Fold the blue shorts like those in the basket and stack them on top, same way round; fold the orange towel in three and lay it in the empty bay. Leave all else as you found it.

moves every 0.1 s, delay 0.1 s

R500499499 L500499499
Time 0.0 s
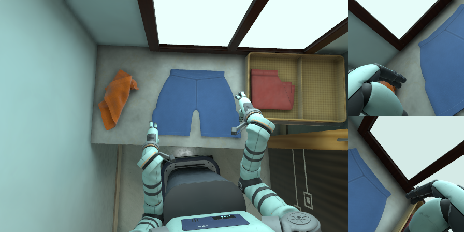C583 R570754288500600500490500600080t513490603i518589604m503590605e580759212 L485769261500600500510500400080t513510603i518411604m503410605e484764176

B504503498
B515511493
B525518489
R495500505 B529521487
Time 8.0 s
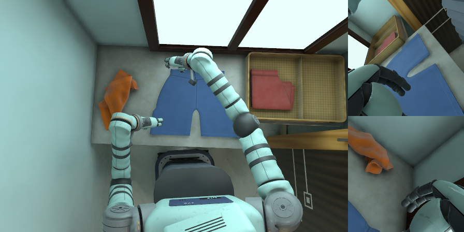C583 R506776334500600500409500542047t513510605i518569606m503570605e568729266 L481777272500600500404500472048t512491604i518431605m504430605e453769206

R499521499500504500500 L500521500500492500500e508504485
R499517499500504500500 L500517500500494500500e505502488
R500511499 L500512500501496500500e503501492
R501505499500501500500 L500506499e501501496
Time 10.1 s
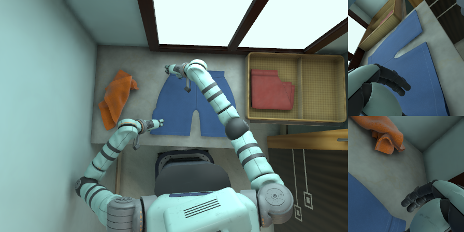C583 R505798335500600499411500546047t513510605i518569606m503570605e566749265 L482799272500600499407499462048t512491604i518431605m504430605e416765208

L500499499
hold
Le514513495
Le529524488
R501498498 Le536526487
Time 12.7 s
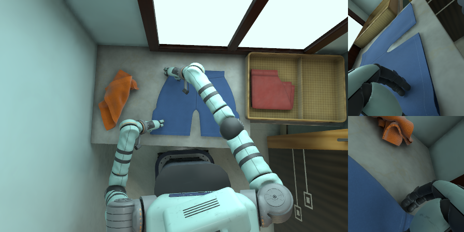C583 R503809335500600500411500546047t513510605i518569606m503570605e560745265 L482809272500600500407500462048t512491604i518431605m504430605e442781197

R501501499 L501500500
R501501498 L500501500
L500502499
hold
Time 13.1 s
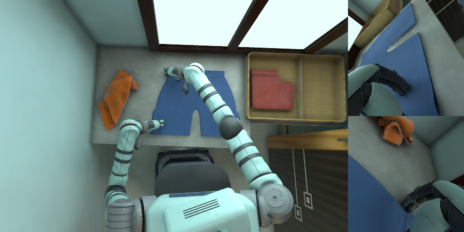C583 R503809335500600500411500546047t513509604i518569606m503570605e559744266 L482809272500600500407501462048t512491604i518431605m503430605e442781197

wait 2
Lm500501500
hold
R502500498
hold
Rt500499500 Li500499500
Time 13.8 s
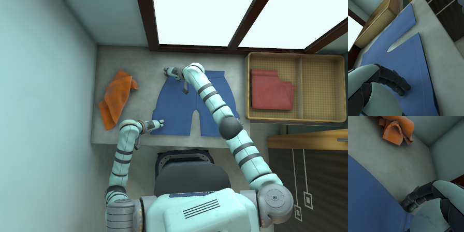C583 R503809335500600500411500546047t513510604i518569606m503570605e559744266 L482809272501600500407501462048t512491604i518431605m503430605e442781197

R501500499
Lm500501501
hold
Rt500503500i500498500m500497500 Lt500497500i500503500m500503501
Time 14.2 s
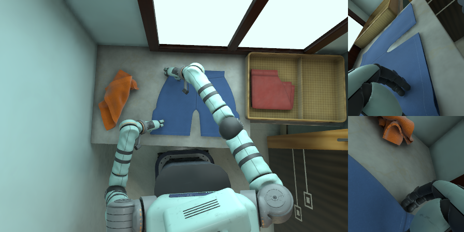C583 R503809335500600500411500546047t513509604i518569606m503570605e559744266 L482809272501600501407501462048t512491604i518431605m503430605e442781197

R502500498t500505500i500496500m500495500 L501501500t500495500i500505500m500505500
R503500498i500495500m500495500 L502501500m500505500
R503500498t500505500i500495500m500495500 L502501500t500495500i500505500m500505500
R503500497t500505500i500494500m500495500 L502501500t500496500i500505500m500505500
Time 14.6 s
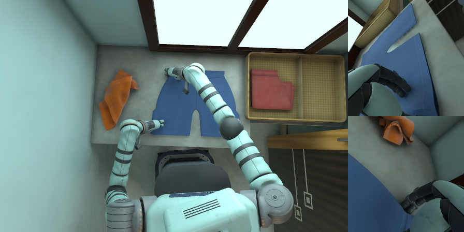C583 R504809335500600500411500546039t513512604i518564606m504564605e560745265 L482809273501600501407501462039t512487605i517435605m503434605e443781198

R503501497i500494500m500495500 L502501500t500496500i500505500m500505500
R503501498t500504500i500494500m500495500 L502501500t500496500i500505500m500505500
R503501498t500504500i500494500m500495500 Lt500496500i500505500m500505500
R503501497t500504500i500493500m500495500 L501501500t500496500i500505500m500505500
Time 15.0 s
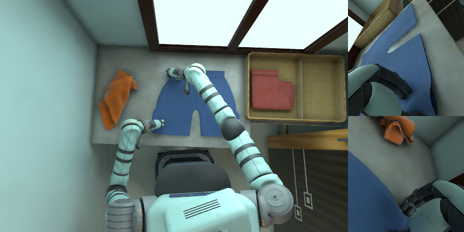C583 R505809334500600500411500546029t513515604i518557606m504558605e562747265 L483809273501600500407501462030t512482605i517439605m503439605e443781198

R503501497t500504500i500493500m500494500 L502502500t500495500i500505500m500505500
R503501497t500504500i500493499m500494499 L502502500t500495500i500505500m500505500
R503501498t500504500i500493499m500494499 L501501500t500495500i500505500m500505500
R503501498t500504500i500494500m500495500 L501501500t500495500i500505500m500505500
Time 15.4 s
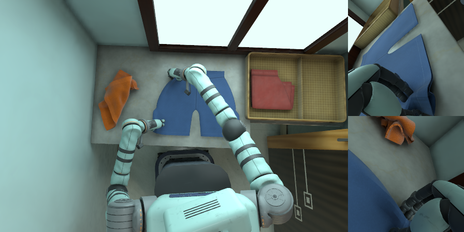C583 R506809334500600500411500546018t513519604i518549605m504551605e563749264 L484809273501600500407501462020t512477605i517444606m503444605e444781199

R503501498t500504500i500495500m500496500 L501501500t500495500i500506500m500505500
R503502498t500505500i500495500m500495500 L501502500t500495500i500506500m500505500
R503502498t500505500i500494499m500495500 L502502500t500495500i500506500m500506500
R503502498t500505500i500494498m500495500 L501501500t500494500i500507500m500506500
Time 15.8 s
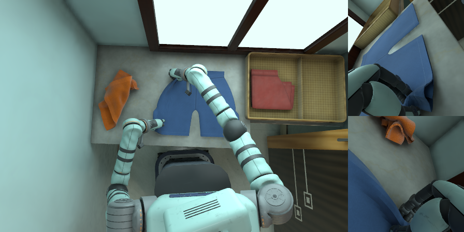C583 R507809333500600500411500546007t513523604i518542606m504545606e564750264 L485809274501600500407501462009t512471605i517450606m503450606e444781199

R502502498t500505500m500495500 Lt500494500i500507500m500506500
Rt500505500i500497499m500494500 L500502499t500493499i500508499m500506499
Rt500501500m500494500 L500502499t500492499i500510497m500507499
R501502499t501514496i499493497m500495497 L499501499t501490497m501504498
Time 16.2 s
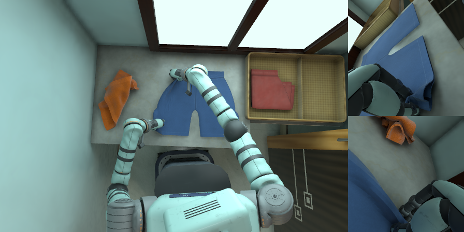C583 R507809333500600500411500546002t513525605i518540605m503540607e565750263 L486809274500600500407501462003t512470606i518455606m503453606e444781200

Rt503528489i498485492m501491494 Lt503476490i499516493m501508496
R501501499t504536482i497479488m501488492 Lt505465482i497524488m501512493
Rm502489493 Lt505463479i498526486m501514493
hold
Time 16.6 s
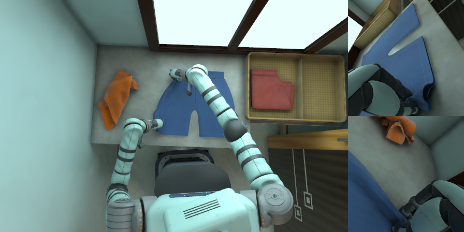C583 R507809333500600500411500546000t513527604i517539604m503540605e565750263 L485809274500600500407500462000t513468605i518456606m502455605e444781200

Rt505535482i497478487m502488493 Lm502512494
Rm502487492 L500501499
L500500499
R501498499t505536482 L500495499500501501500
R502495498501500501500 L501489499499501501500
R502490498502500502500i496478486 L502482499499502501500
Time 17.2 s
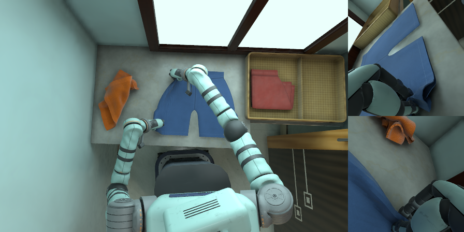C583 R507809333500600500411500546000t513528604i518539605m503540606e566752263 L485808274500600500407500463000t513468605i518456606m503455605e443781201

R503487498501499502500m502486492 L504477498499502501500
R504485498501499502500i496477486 L506474498500502502500e494496515
R505485498501499503500 L508474498500503502500e495495517
R507485498501499503500 L510473499499503501500e494494521
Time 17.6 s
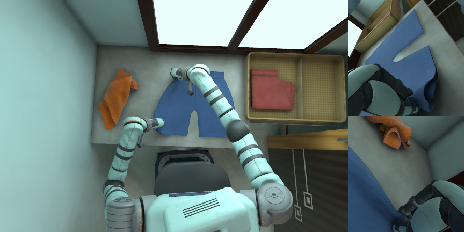C583 R508804333497600502411496545000t513528604i518540605m503541606e570754262 L487798274497600500406497466000t513468605i518456606m503455605e440779207

R508484498502499503500 L512472499499503501500e494492524
R509485499502498502500e514502501 L515472498499503501500e495492525
R510485498501498502500e517498504 L516473498499503501500e497491527
R511486498501499503500e519498504 L518475498499503502500e500490528
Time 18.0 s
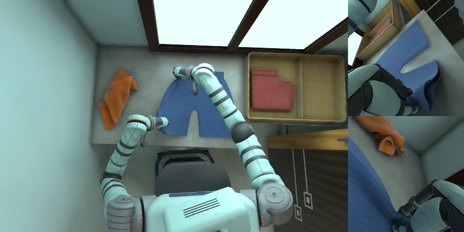C583 R511797333493600504410491543000t513528604i518540605m503541606e576756262 L493785273495600498405495471000t513468605i518456606m503456605e437775217

R512487498501499503500e519498503 L521476498500503502500
R513488497501498503500e517499502 L523478498500503501500
R514488497501498503500 L524479497499503501500
R514489498501499503500 L525481497499503501500
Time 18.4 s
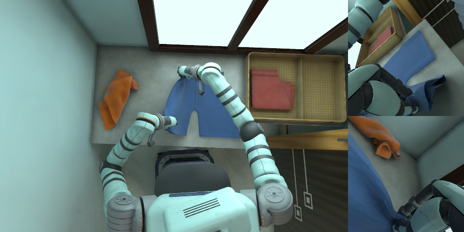C583 R516793332489599506410487541000t513528604i518540605m503541606e585756262 L502777273492600498404492474000t513468605i518456606m503456605e439771230

R515490498501499503500 L526483497499503501500
R516491498501498503500 L527485498500503501500
R517492498501498502500 L528487497500503501500e521492521
R516494497501499502500 L529489497500503501500e524494519
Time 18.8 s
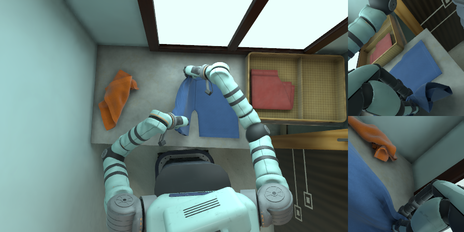C583 R523789332484598507409483539000t513528604i518540605m503541606e591757260 L515770272489599498403489479000t513468605i518456606m503456605e445766241

R517494497501499503500 L530491497500503501500e524493517
R517496498501498503500 L529493497500503501500e523494514
R515497498501498502500 L527495497500503501500e523495511
R513498498501499502500 L524497497e520496508
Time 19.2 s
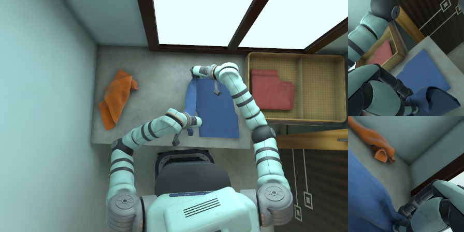C583 R530787331480598508409479537000t513528604i518540605m503541606e596759258 L526768271487599498402487483000t513468605i518456606m503456605e456763248

R511498498 L520498497500502500500e513494508
R506498498 L511499498
hold
hold
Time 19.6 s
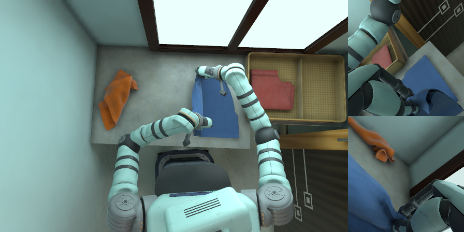C583 R534787331479597509410477536000t513528604i518540605m503541606e598759257 L533768271486599498402486486000t513468605i518456606m503456605e459761250

hold
hold
hold
R499499499
